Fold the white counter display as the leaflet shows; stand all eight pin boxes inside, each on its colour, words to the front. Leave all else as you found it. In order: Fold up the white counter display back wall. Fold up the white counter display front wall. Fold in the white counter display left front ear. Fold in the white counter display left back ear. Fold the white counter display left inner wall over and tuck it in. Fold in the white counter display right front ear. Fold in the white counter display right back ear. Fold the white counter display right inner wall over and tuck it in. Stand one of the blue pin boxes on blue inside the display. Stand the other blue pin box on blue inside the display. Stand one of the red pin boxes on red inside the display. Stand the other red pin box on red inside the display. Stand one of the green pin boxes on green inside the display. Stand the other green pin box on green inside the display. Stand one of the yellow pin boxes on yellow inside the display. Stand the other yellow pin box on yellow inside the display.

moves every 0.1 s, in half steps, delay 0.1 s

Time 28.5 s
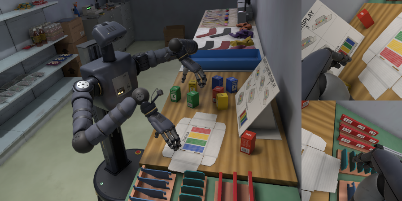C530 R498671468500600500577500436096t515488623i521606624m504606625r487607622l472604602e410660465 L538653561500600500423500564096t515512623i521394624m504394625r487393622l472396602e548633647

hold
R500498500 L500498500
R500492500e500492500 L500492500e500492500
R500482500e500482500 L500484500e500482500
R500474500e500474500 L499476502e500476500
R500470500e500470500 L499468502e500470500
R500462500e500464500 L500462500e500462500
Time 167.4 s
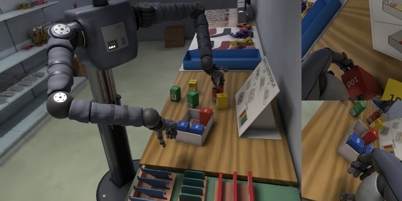C530 R497673472508600501545495589039t515519624i521574625m504574625r488574622l479538554e411601441 L581679596500600500436500424051t515488624i524422626m506422625r490460563l479461556e554572632

L487394487500486500500r500500497l500500498
L473418473500472500500t501487499r500500497l500500498
L460454451500452500500
L447484433502436501500
L440498425502428501500r500499498l500499499e549514408
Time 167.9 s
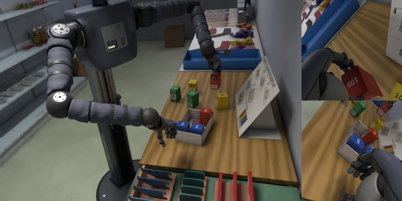C530 R496673472509600501545495589039t515519624i521574625m504574625r488574622l479538554e411601441 L574658588500600499459500409051t515488624i524422626m507422625r490460559l479460553e555570630

L436502423500424500500
L435500425500424500500
L432500425499424502500r499499499l500499499
L433502424499422502500
L434502422499422502500
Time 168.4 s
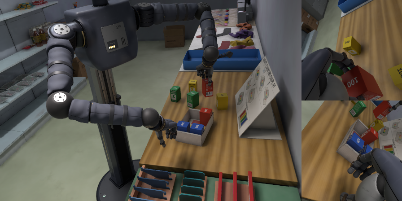C530 R497673472509600501545495589039t515519624i521574625m504574625r488574622l479538554e411600441 L556657568501600500529500404051t515488624i524422626m507422625r490459557l478459551e563575610

L434502422499422502500r500498499e507514454
L435502425499424502500
L442500433499432502500
L449500445499442502500
L467502463500460500500
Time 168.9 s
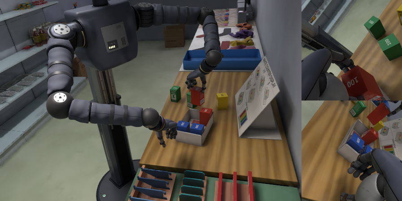C530 R497673472509600501545495589039t515519624i521574625m504574625r488574622l479538554e411601441 L540657548500600500582500443051t515488624i524422626m507422625r490457556l478459551e564578601

L483502480500480500500
L493500492499492502500
hold
hold
L497508501
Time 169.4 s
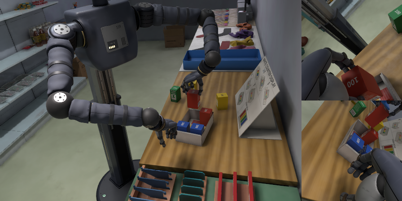C530 R497673472509600501545495589039t515519624i521574625m504574625r488574622l479538554e411601441 L536658544500600500590500455051t515488624i524422626m507422625r490457556l478459551e564579601

L496516500503500499500
L496526500
L498534499502500501500
L497544501
L498550504
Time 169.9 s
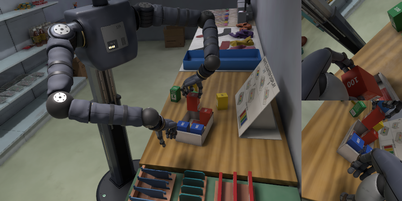C530 R497673472509600501545495589039t515519624i521574625m504574625r488574622l479538554e411601441 L536664544499600502590501456051t515488624i524422626m507422625r490457556l478459551e563583598

L497552505
L497552505
L496552507
L496548507
L496538504
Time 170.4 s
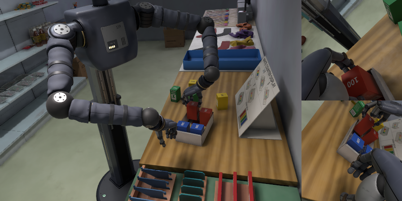C530 R497673472509600501545495589039t515519624i521574625m504574625r488574622l479538554e411601441 L535679546499600502590502455051t515488624i524422626m507422625r490457556l478459551e562590595

L496526503
L499514502
hold
hold
hold
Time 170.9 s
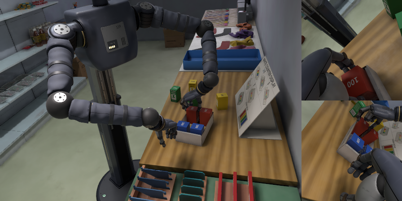C530 R497673472509600501545495589039t515519624i521574625m504574625r488574622l479538554e411601441 L535684546499600502590501455052t515489624i524422626m507422626r490457556l478459551e561592594

L500500500t501494500i500503500m500503500
L500502500t499500500i500501500m500501500
Lt500501500i500499500m500499500
Lt500502500i500497500m500497500
Lt500503500i500496500m500496500
L501496498t500504500i500494500m500495500r500501502l500501501
L500480500r500503503l501503503
L500462500t500503500r500501505l501502505e508476506
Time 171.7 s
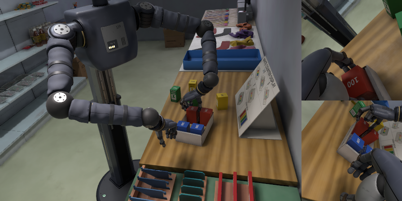C530 R497673472509600501545495589039t515519624i521574625m504574625r488574622l479538554e411601441 L535684546499600502590501455059t515491625i524417626m507417626r490457556l478459551e561592594

L500450504500504500500r500501504l500501503
L502450510500512500500t500499500i499500500l500500502
L503468524496530503500t500498500r500500502l500500502
L505490538496548504500r500500502
L509500549496564504500t500498500r500500502l501500502
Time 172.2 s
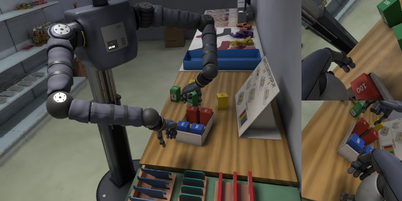C530 R497673472509600501545495589039t515519624i521574625m504574625r488574622l479538554e411601441 L535673550498600500581501441063t515493625i523415626m507415626r490459562l478461557e563585598

L510500555495572506500r500500502l501500502
L510500559495574506500r500500502
L510500559496576507500r500500502l500500501
L511500557498576508500l500500501e501486516
L510500556500576509500e502482519
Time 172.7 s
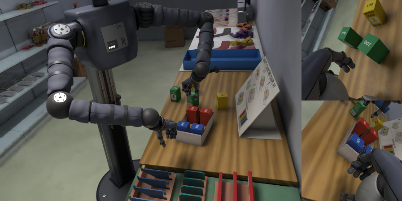C530 R497673472509600501545495589039t515519624i521574625m504574625r488574622l479538554e411601441 L538673565491600498524500403061t515491625i523415626m507415626r490459565l479461559e563582603

L510500556500576509500
L510500555502576510500
L510500556503576508500
L508500555503574508500
L507506548505566507500
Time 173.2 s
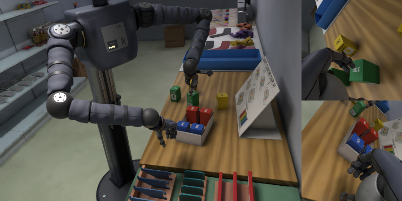C530 R497673472509600501545495589039t515519624i521574625m504574625r488574622l479538554e411601441 L540673581484598508453500412061t515491625i523415626m507415626r490459566l479461560e562578613

L507512539504556504500e489502535
L504518527504538502500e491510522
L502522514502518501500
L501516503500506500500
hold
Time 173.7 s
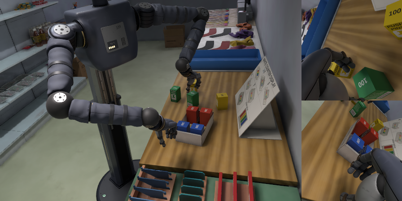C530 R497673472509600501545495589039t515519624i521574625m504574625r488574622l479538554e411601441 L542677590485597517424500435061t515491625i523415626m507415626r490459566l479461560e560580617

L500500500
hold
L499500502t500503500i500497500m500496500
L500508500
L500518500
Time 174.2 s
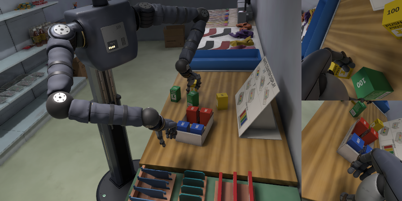C530 R497673472509600501545495589039t515519624i521574625m504574625r488574622l479538554e411601441 L541678590485597517424500435066t515493625i523412626m507412626r490459566l479461560e560580617

L500526500
L500530500
L500524500
L498514499
L500506500
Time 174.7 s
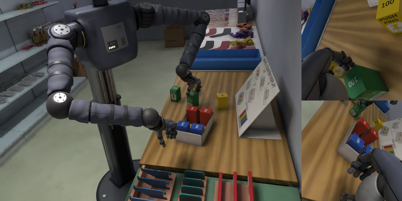C530 R497673472509600501545495589039t515519624i521574625m504574625r488574622l479538554e411601441 L542685589485597517424500435067t515494625i523412626m507411626r490459566l479461560e560584613

L500502500
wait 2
Lt500495500i500502500m500505500
L500502500
L500504500i500503500m500505500
Lt500496500i500503500m500505500
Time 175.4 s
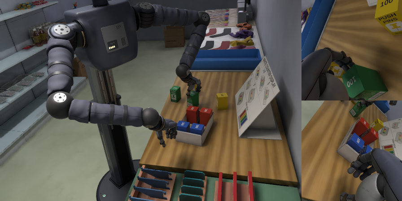C530 R497673472509600501545495589039t515519624i521574625m504574625r488574622l479538554e411601441 L542685589485597517424500435060t515490625i523413626m507416626r490459566l479461560e560584613

Lt500496500m500505500e495506509
Lt500496500i500503500m500506500
L499500502t500501500i500504500m500501500
hold
Li500504499
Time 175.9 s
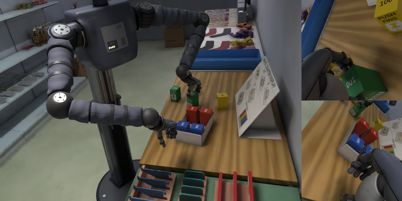C530 R497673472509600501545495589039t515519624i521574625m504574625r488574622l479538554e411601441 L542685590485597517424500435055t515489625i523419626m507420626r490459566l479461560e560585614

L500496500i500505500
L500482500i501500500m500501499
L499462497t500494500i500501500m500503499l500500499
L499424488500492500500t500489499i500503499m500505499r500500497l500500498
L499392475500480500500t501487499i499505499m500506499l501500497
